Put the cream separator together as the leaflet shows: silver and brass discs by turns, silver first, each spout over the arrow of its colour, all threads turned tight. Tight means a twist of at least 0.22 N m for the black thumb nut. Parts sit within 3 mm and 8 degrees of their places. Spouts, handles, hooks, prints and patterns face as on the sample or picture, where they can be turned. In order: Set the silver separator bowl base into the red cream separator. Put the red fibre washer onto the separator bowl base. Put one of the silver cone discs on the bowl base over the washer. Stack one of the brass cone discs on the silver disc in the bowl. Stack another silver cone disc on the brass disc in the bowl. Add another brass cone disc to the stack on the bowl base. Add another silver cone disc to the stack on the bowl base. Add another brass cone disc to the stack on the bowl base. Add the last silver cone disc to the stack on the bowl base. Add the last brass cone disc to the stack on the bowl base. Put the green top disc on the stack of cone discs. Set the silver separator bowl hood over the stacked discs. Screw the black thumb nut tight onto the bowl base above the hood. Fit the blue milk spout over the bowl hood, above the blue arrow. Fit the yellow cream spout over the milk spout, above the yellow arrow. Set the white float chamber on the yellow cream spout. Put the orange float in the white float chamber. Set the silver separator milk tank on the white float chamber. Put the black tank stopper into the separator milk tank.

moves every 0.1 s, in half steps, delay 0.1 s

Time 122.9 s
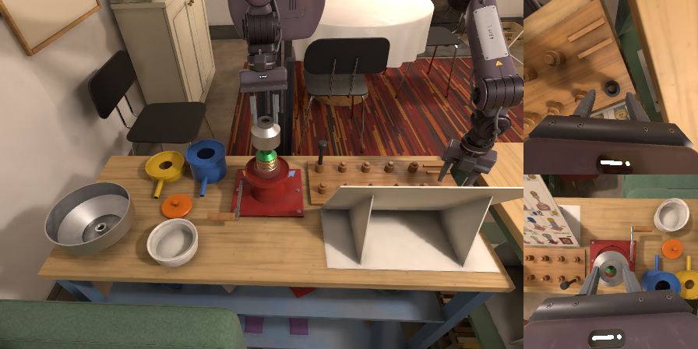C545 R497610405502595469400500493041e428517432 L633661397500600500584500446055e625547459

R498556504
R498540504
R498530504e514514493
R498526504
R498524502
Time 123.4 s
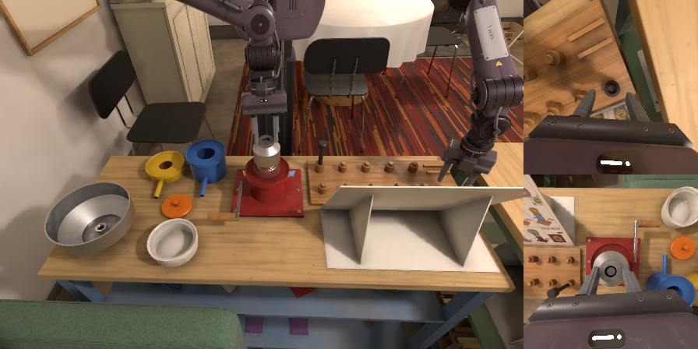C545 R497624405502595469400500493041e430524429 L633661397500600500584500446055e625547459

R500522502
R498512502
hold
R498498502
hold
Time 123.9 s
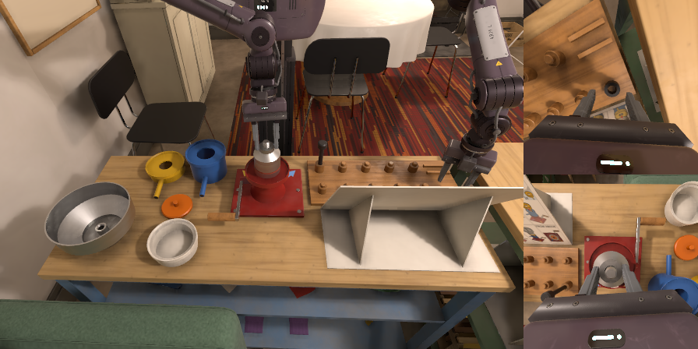C545 R497629405503595469400500493041e431527428 L633661397500600500584500446055e625547459

hold
R498500502500502500519 L498518500
L500538496
L502544498
L500538500
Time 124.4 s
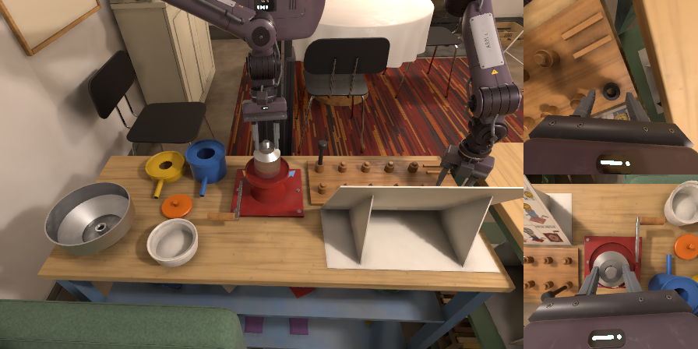C545 R497629405502595469400500494049e431527428 L633667397500600500584500446055e623550457

L498522502
hold
hold
L500496504500500500470
hold
